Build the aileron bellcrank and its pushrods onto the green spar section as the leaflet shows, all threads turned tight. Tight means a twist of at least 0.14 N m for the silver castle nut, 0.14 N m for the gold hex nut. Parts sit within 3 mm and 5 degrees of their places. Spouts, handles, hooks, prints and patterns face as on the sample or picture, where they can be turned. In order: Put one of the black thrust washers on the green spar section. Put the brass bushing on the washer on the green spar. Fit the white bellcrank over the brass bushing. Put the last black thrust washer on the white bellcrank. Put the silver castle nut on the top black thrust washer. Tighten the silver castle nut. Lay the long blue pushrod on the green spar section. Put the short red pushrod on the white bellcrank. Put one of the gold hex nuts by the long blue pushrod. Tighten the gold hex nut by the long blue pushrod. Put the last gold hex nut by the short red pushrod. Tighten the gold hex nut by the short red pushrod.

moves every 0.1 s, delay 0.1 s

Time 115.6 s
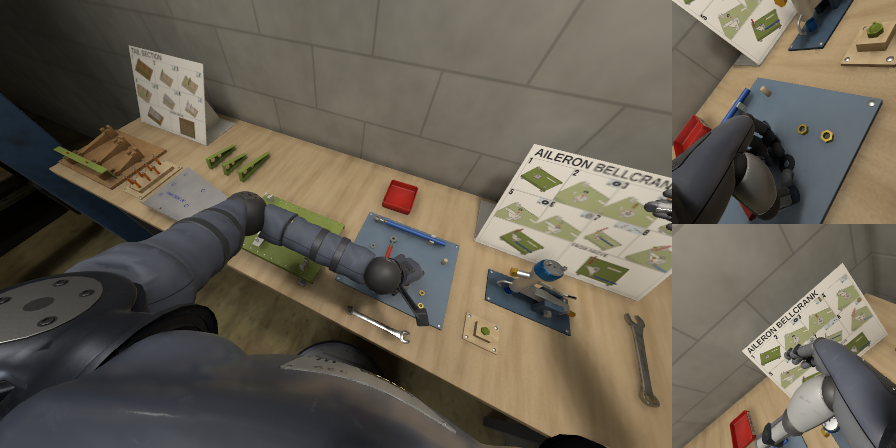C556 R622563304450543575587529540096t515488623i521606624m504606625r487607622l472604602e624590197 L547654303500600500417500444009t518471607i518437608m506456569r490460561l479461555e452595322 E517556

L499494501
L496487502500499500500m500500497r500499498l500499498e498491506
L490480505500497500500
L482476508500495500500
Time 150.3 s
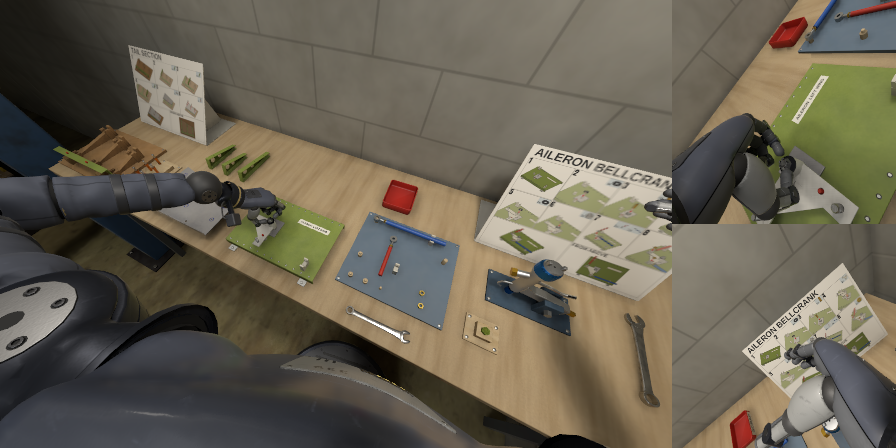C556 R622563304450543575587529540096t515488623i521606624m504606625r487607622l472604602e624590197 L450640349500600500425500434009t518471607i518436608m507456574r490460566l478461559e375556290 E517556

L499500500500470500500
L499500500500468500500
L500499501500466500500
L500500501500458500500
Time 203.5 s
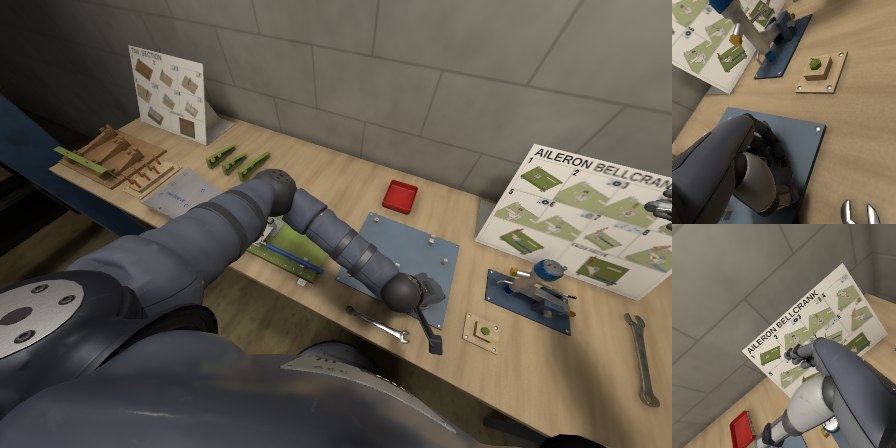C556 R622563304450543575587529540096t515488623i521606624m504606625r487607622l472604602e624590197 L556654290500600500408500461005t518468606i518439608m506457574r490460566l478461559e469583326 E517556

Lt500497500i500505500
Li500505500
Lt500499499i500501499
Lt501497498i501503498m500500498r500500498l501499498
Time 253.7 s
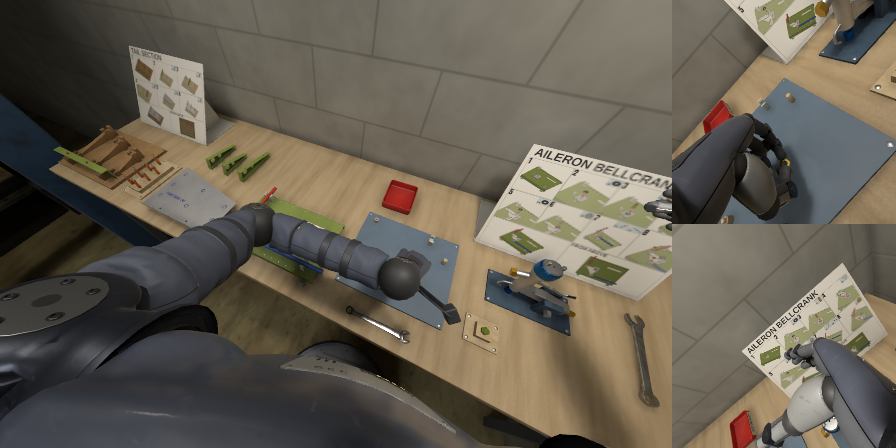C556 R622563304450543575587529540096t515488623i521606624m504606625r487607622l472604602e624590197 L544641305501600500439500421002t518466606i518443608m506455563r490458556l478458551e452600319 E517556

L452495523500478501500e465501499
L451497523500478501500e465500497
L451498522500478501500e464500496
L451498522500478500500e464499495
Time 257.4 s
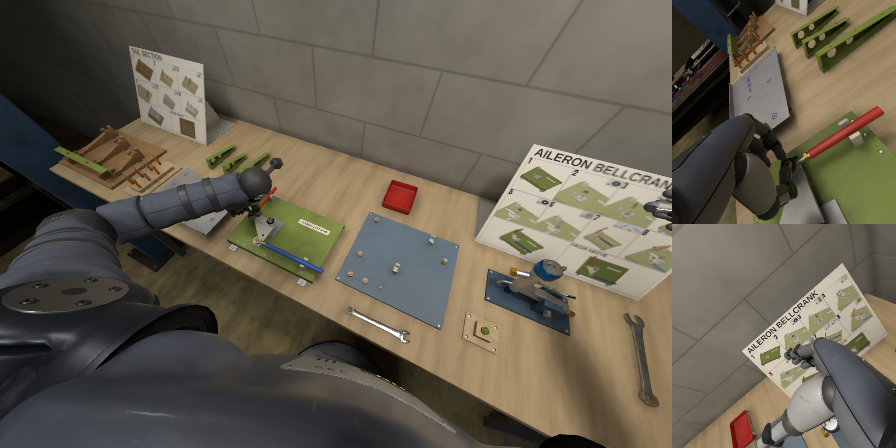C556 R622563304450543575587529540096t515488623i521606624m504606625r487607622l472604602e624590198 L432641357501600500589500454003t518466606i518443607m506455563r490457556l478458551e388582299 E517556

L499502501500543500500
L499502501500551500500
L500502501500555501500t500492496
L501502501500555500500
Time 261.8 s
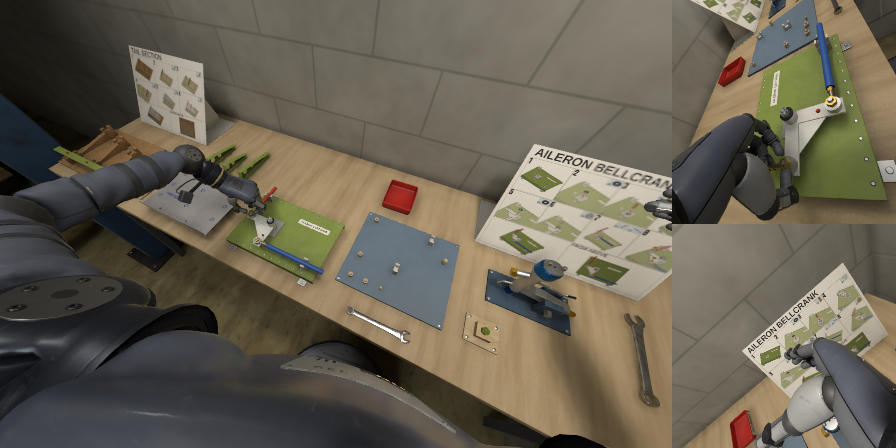C556 R622563304450543575587529540096t515488623i521606624m504606625r487607622l472604602e624590198 L433642357499600499402499483009t517470606i518436607m506457574r490460566l479461560e376564290 E517556

L500500499501466499500
L500500499501471500500
L500500500500472500500
L501499499500474500500
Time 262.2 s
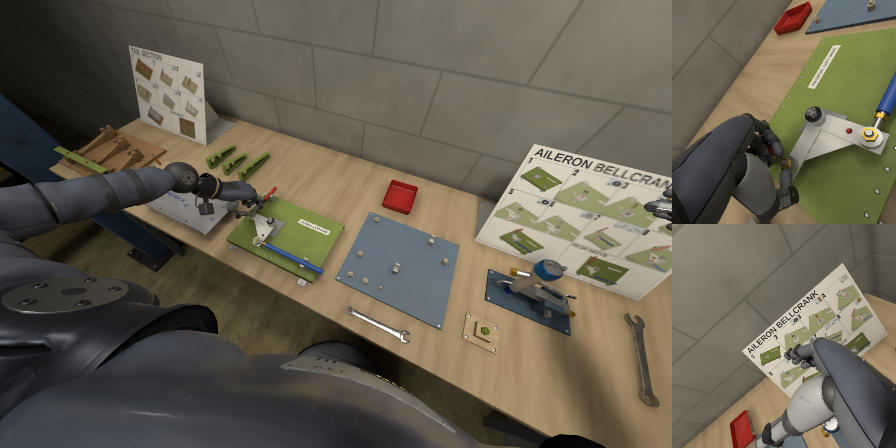C556 R622563304450543575587529540096t515488623i521606624m504606625r487607622l472604602e624590197 L433642357499600500423499436009t517470606i518436607m506457574r490460566l479461560e372558285 E517556

L500500499500475500500
L500500499500475500500
L499500500500474500500
L499500501500471500500
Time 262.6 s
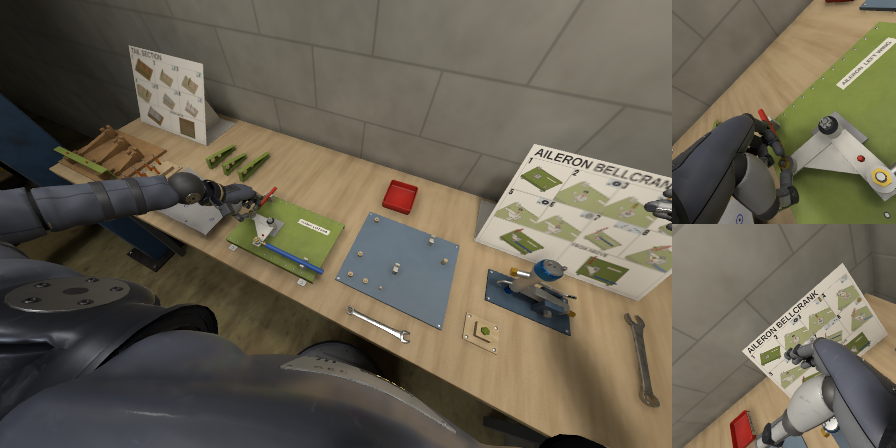C556 R622563304450543575587529540096t515488623i521606624m504606625r487607622l472604602e624590198 L433642357500600499452499413009t517470606i518436607m506457574r490460566l479461560e372558284 E517556

L500500500500466500500
L500499501501462500500
L499500500501456500500
L500500500501449500500
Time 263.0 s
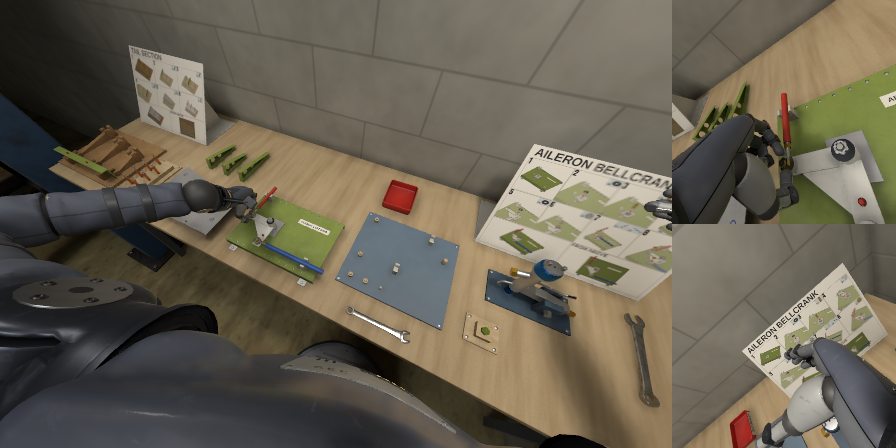C556 R622563304450543575587529540096t515488623i521606624m504606625r487607622l472604602e624590198 L432642357500600500501500400009t517470606i518436607m506457574r490460566l479461560e374564287 E517556

L500500500500445500500
L500500499499445500500
L501500499499451501500e529532526
L501500499499460501500
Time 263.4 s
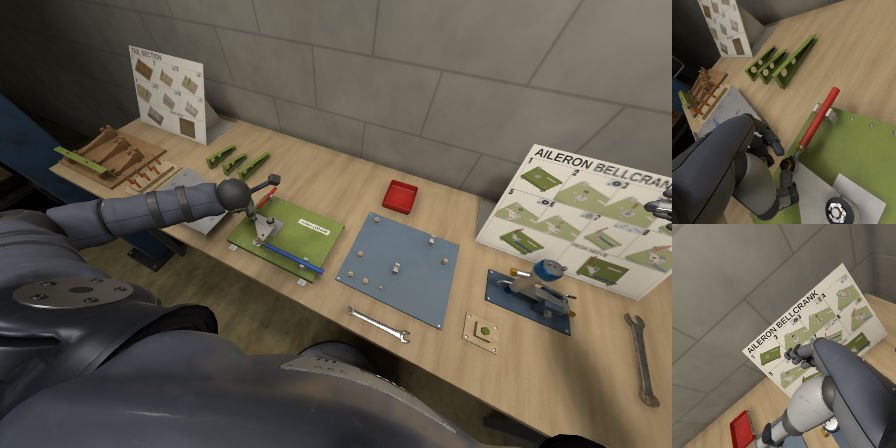C556 R622563304450543575587529540096t515488623i521606624m504606625r487607622l472604602e624590197 L432642357501600501572500430009t517470606i518436607m506457574r490460566l479461560e385579297 E517556

L501500499499474501500
hold
hold
Lt501498500i500501500
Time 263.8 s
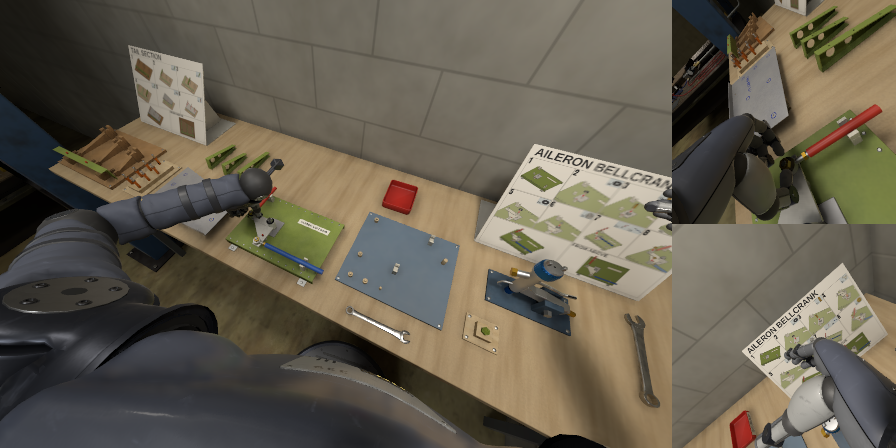C556 R622563304450543575587529540096t515488623i521606624m504606625r487607622l472604602e624590197 L433642356500600500590500456009t517470606i518436607m506457574r490460566l479461560e389583300 E517556

L500500500500500500500t500495500i500504501
hold
Li500505500
Lt500498500i501506500
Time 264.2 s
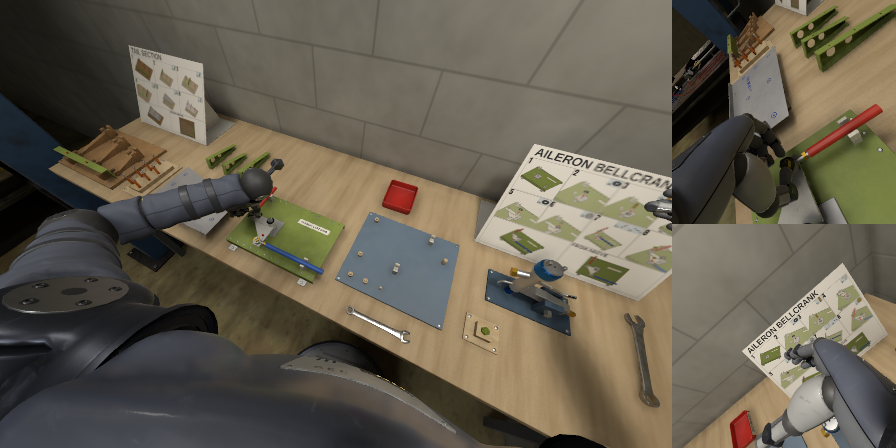C556 R622563304450543575587529540096t515488623i521606624m504606625r487607622l472604602e624590197 L433642356500600500590500456003t517467607i518439608m507457574r490460566l479461560e389583300 E517556

Lt501503500i501506500
Lt500502499i500501499
Lt501497497i501503496m500500498r500500499l500499498
Lt500492496i501506495m500500497r500500497l500500497
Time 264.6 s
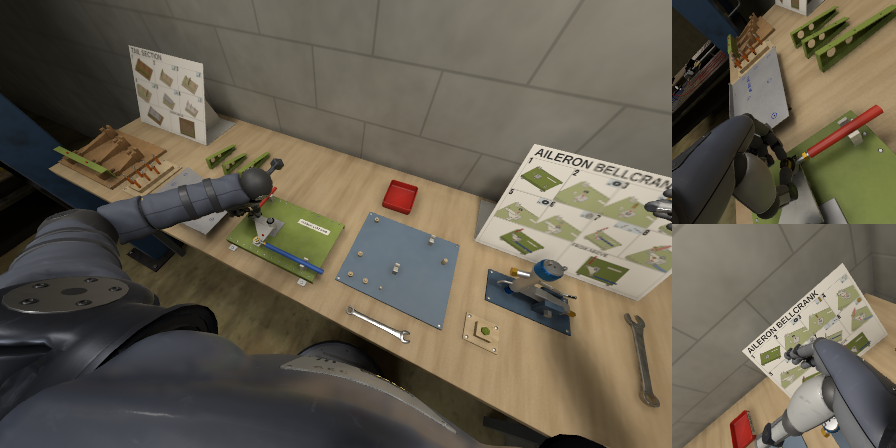C556 R622563304450543575587529540096t515488623i521606624m504606625r487607622l472604602e624590197 L433642356500600500590500456003t518468606i518442608m507457574r490460566l479461560e389583300 E517556

Lt501492497i502507496m500500497l501500497
Lt501492497i502509496m500500497r500500497l501500497
Lt501492496m500500497r500500497
Li501510495m500500497l500500498
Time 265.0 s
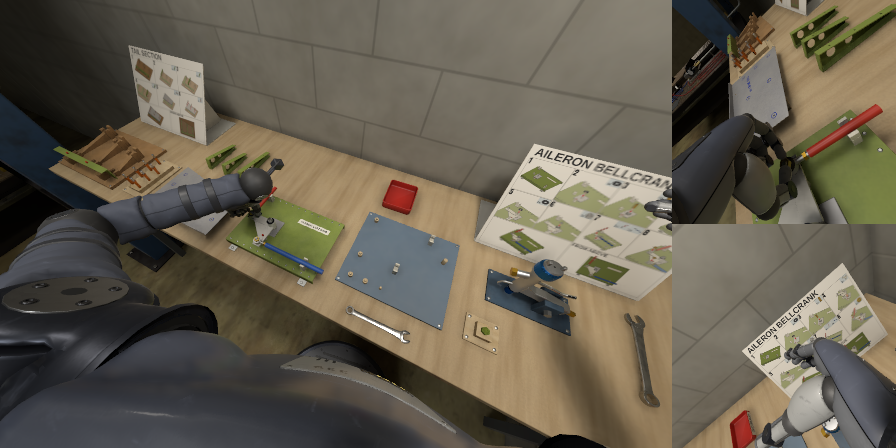C556 R622563304450543575587529540096t515488623i521606624m504606625r487607622l472604602e624590198 L433642356500600500590500456001t518466606i520442608m507457570r490460562l479461556e389583300 E517556

Lm500500497r500500497l500500498
hold
Lt501491496m500500497r500499497l500499498
L500501500500510500500
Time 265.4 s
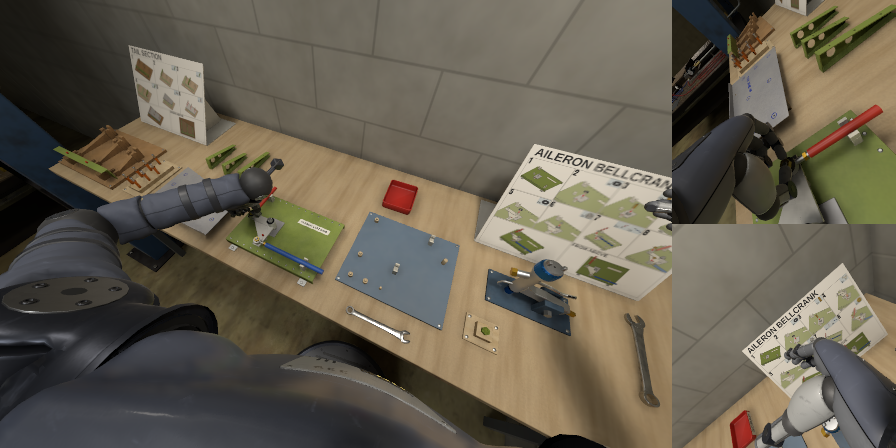C556 R622563304450543575587529540096t515488623i521606624m504606625r487607622l472604602e624590198 L433641356500600500590500456001t518466606i519442608m507457567r490460559l479460554e389583300 E517556

L500501501500524500500m500500497r500499498l500499498
L499501501500538500500
L499501501500548500500
L500501501500554500500m500499499r499499499l500499499
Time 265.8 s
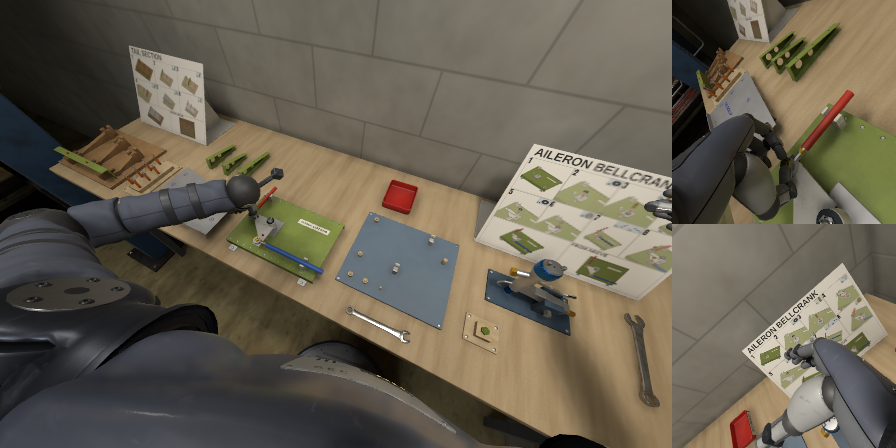C556 R622563304450543575587529540096t515488623i521606624m504606625r487607622l472604602e624590198 L432642357500600500557500417001t518466606i519443608m507457564r490459557l478459552e380574294 E517556

L500501501500555500500
L500501500500551500500
L500501500500545500500m500499499r500498499
L501501500500540499500
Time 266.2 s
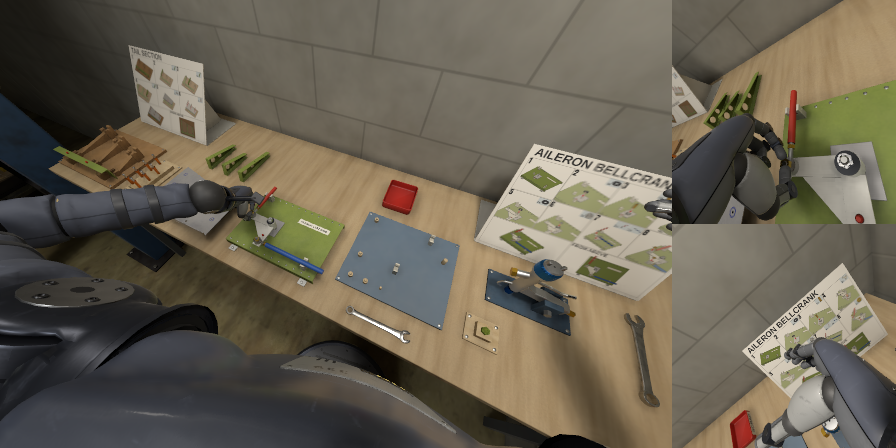C556 R622563304450543575587529540096t515488623i521606624m504606625r487607622l472604602e624590198 L433642357499600500485500401002t518466606i519443608m507456563r490458556l478459551e373560285 E517556

L501501500500534499500
L500501500500529500500
L500501500500526500500
L500501500500525500500
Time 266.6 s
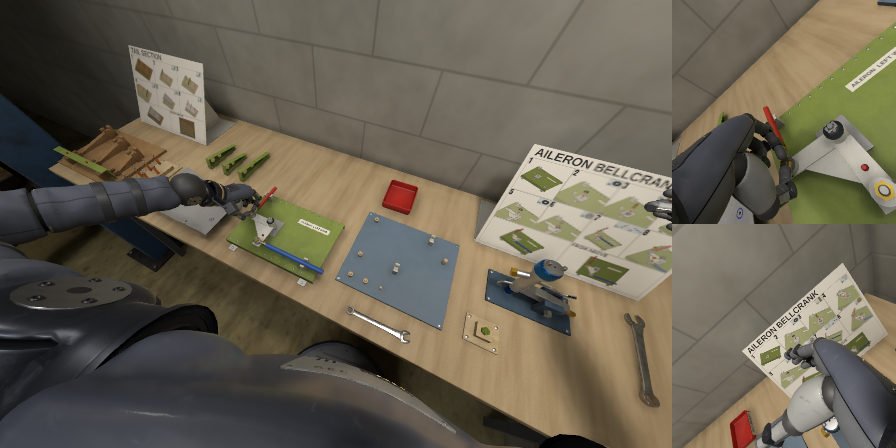C556 R622563304450543575587529540096t515488623i521606624m504606625r487607622l472604602e624590197 L433642357500600499443499418002t518466606i519443608m507455562r490457556l478459551e372558284 E517556

L500501500500525500500
L500501500500526500500
L500501500500527500500
L501501500500528500500
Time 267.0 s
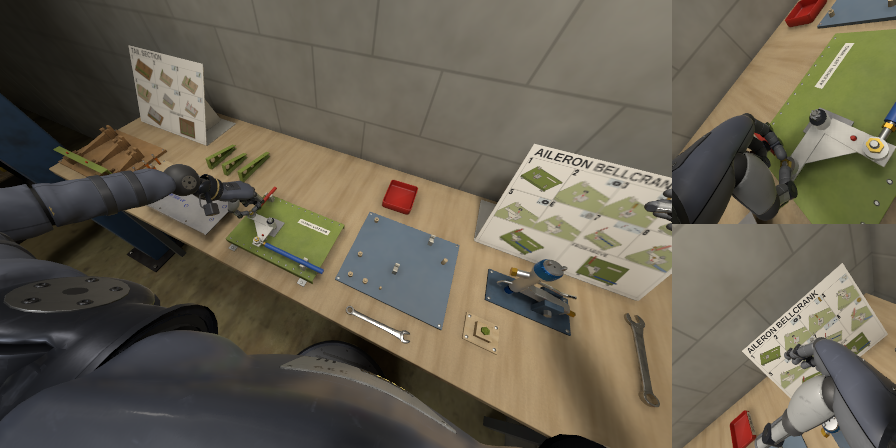C556 R622563304450543575587529540096t515488623i521606624m504606625r487607622l472604602e624590198 L433642357500600499417499445002t518466606i519443608m507455562r490457556l478459551e373560286 E517556

L501501500500534500500
L501501500500545500500e515520522
L501501500500553500500
L501501500500556500500
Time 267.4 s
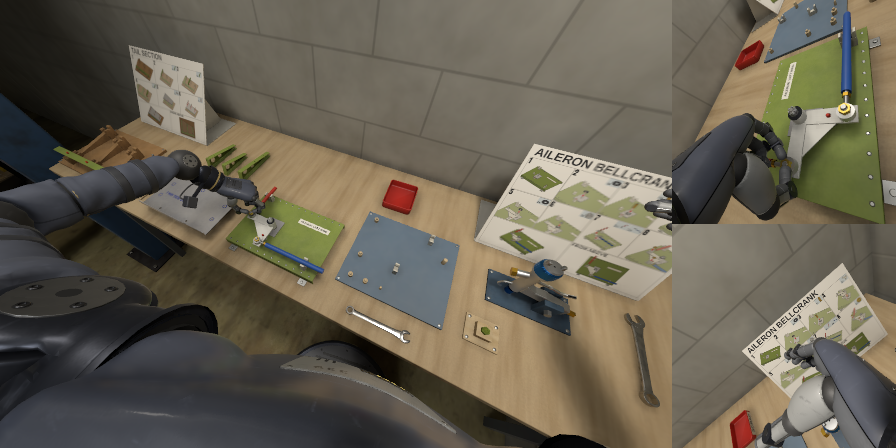C556 R622563304450543575587529540096t515488623i521606624m504606625r487607622l472604602e624590198 L433641357500600500400500504002t518466606i519443608m507455562r490457556l478459551e379568295 E517556

L501501499500556500500
L501501499500555500500
L500501499500555501500e534510533
L500502499500556501500
